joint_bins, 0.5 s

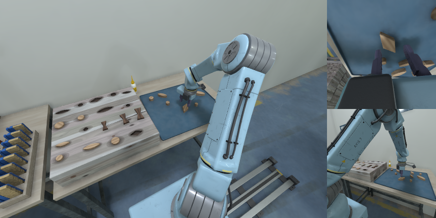R joints 54 37 33 105 -41 54 -129, 488 -252 65, 1 1 -100, 95 31 1, 45. Torso joints 398. Base. Camera 13 147 628, 63 -32 -71, -45 -89 0

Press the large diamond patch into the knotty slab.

129 131 127 127 127 126 127 160 128 128 128 128
